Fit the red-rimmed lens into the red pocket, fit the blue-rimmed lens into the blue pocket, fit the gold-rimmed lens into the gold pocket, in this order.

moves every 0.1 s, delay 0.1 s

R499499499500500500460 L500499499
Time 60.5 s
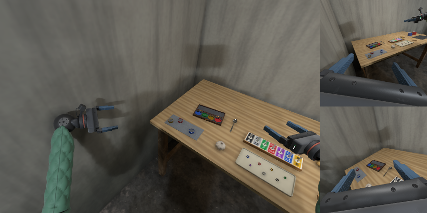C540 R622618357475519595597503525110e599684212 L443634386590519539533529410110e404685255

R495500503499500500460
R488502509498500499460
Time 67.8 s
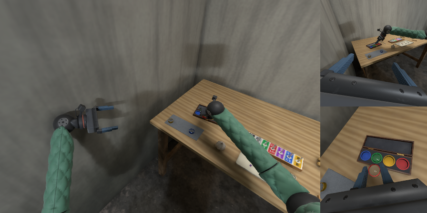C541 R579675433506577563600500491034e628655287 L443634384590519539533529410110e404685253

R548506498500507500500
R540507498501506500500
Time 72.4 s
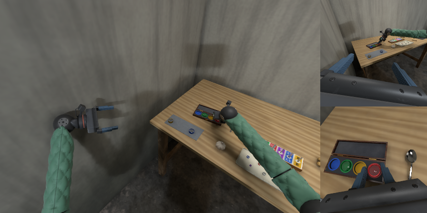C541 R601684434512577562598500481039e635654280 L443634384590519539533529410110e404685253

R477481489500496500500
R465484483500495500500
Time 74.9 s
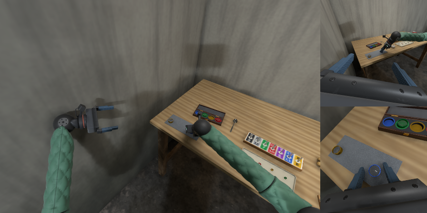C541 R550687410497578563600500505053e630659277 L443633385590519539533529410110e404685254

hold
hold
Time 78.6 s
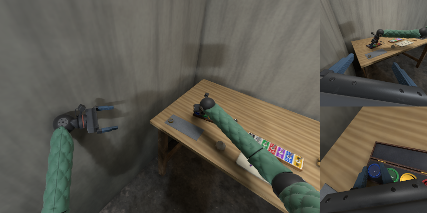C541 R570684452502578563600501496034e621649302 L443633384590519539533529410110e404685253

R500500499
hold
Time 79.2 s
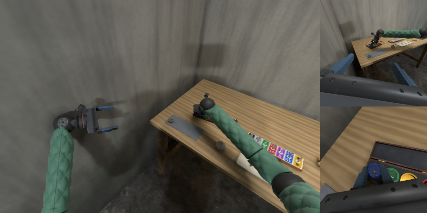C541 R570685452502578563600501496034e621649302 L443633384590519539533529410110e404685253

R500501499
R500501499
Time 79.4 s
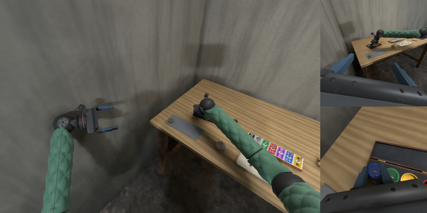C541 R570685452502578563600501496034e621649302 L443633384590519539533529410110e404685253

hold
hold
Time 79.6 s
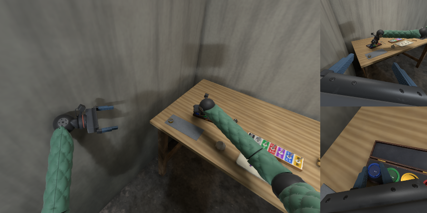C541 R570686452502578563600501496034e621649302 L443633384590519539533529410110e404685253

R500499499500500500510
R500499499500500500505
hold
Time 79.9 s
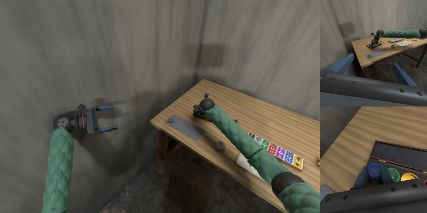C541 R570686452502578563600500496034e621649302 L443633384590519539533529410110e405685253

R500498499
R500495499
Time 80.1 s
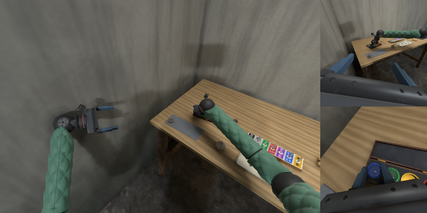C541 R570686452502578563600500496039e621649302 L443634384590519539533529410110e405685253

R500491499
R496486498500499500500
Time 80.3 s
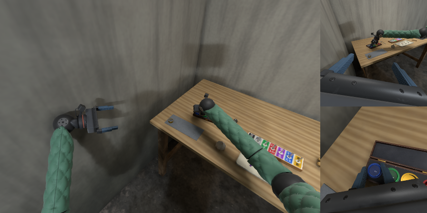C541 R570685452502578563600501496039e621649302 L443633384590519539533529410110e404685253

R488482495500498500500
R477481491500496500500
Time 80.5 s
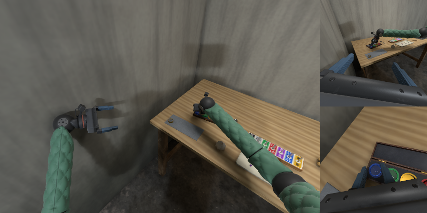C541 R568682452502578563600501497039e621649303 L443633384590519539533529410110e404685253

R464484486500495500500
R456487484501494500500
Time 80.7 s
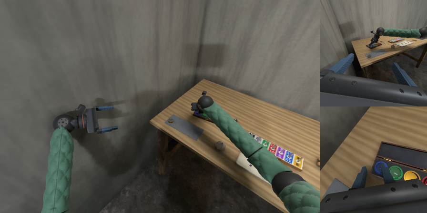C541 R562678450499578563600501500039e621648303 L443633384590519539533529410110e404685253

R453492483501494500500
R453495483500494500500
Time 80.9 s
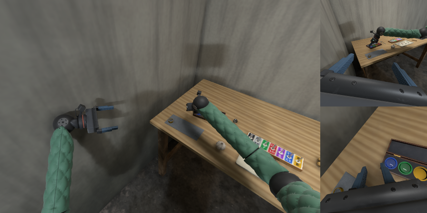C541 R553676446497577563600500505039e619650303 L443633384590519539533529410110e405685253

R453498482500494500500
R453499482500494500500
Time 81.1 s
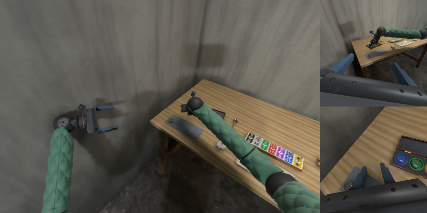C541 R542676443494577563600500509039e616651304 L443634384590519539533529410110e405685253

R454502482500494500500
R460504485501495500500
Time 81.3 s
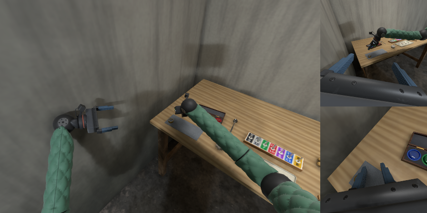C541 R532676439492577563599500513039e613653304 L443634384590519539533529410110e405685253

R464508486501495501500
R476508490
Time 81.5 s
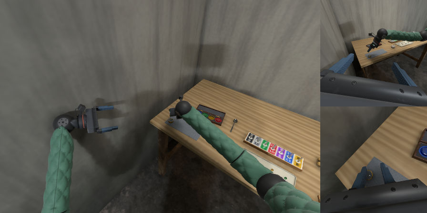C541 R524678436489577563599500517039e609655304 L443634384590519539533529410110e405685253

R485508493500498500500
R494506496500498500500
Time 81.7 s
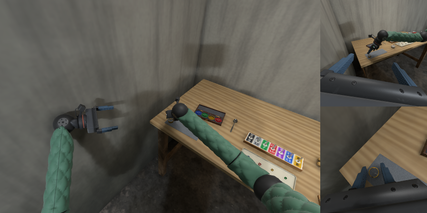C541 R519680434488577563598500519039e607656304 L443634384590519539533529410110e405685253

R499502498
hold
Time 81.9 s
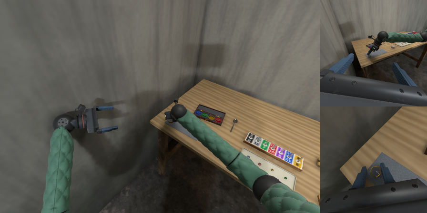C541 R518681434487577563598500520039e606657304 L443634384590519539533529410110e405685253

hold
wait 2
R502498500
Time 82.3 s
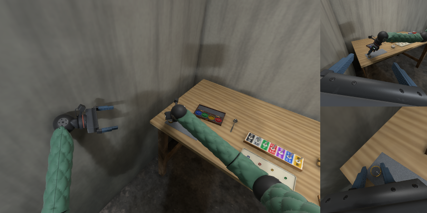C541 R518681434487577563598500520039e606657304 L443634384590519539533529410110e405685253

hold
hold
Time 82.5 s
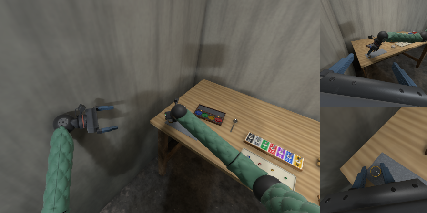C541 R518681434487577563598500520039e606657304 L443634384590519539533529410110e405685253

hold
R501503499500500500514
R501508499
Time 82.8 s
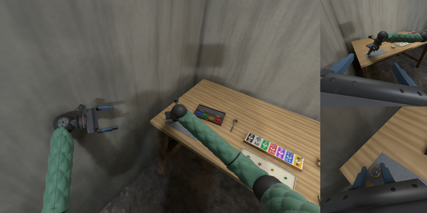C541 R518681434487577563598500520039e606657304 L443634384590519539533529410110e405685253

R501511498
R501510499
